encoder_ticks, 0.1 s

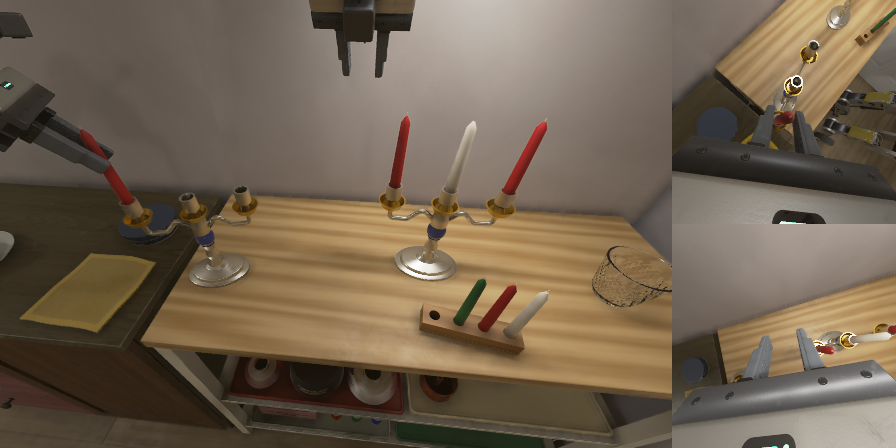R joints 127 17 -105 80 -87 84 74, 558 -82 385, 54 -14 -83, -25 -97 0, 35. L joints 98 64 -82 81 -62 84 -51, 507 305 284, 19 -53 -83, -94 -33 0, 26. Torso joints 378. Base. Head -5 43. Camera 123 -7 483, 73 -6 -68, -8 -100 0
3495,2239,848,2953,1059,3002,2892,35,3162,2774,1112,2970,1343,3000,1470,26,378,0,0,2048,1994,2533

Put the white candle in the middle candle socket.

3496,2246,849,2961,1058,3000,2889,35,3163,2773,1112,2969,1343,3002,1470,26,378,0,0,2048,1994,2533
